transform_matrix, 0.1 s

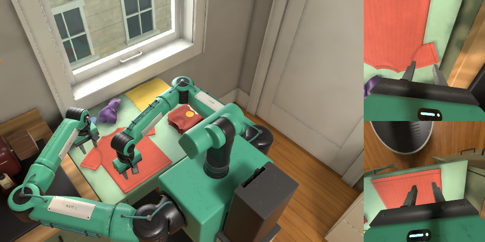R 397 138 842, 0 -1 -100, 1 100 -1, 40. L 617 210 863, -1 0 -100, 0 100 0, 46. Base. Camera -249 412 1912, 51 -44 -74, -65 -76 1
right matrix: -1.000 0.006 -0.004 0.397 0.006 1.000 -0.012 0.138 0.004 -0.012 -1.000 0.842; gripper: 0.040
left matrix: -1.000 -0.001 -0.006 0.617 -0.001 1.000 -0.002 0.210 0.006 -0.002 -1.000 0.863; gripper: 0.046
base: 0.000 0.000 0.000

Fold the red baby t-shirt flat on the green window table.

right matrix: -1.000 0.005 -0.004 0.397 0.005 1.000 -0.003 0.153 0.004 -0.003 -1.000 0.828; gripper: 0.036
left matrix: -1.000 0.000 -0.005 0.619 0.000 1.000 -0.002 0.218 0.005 -0.002 -1.000 0.844; gripper: 0.042
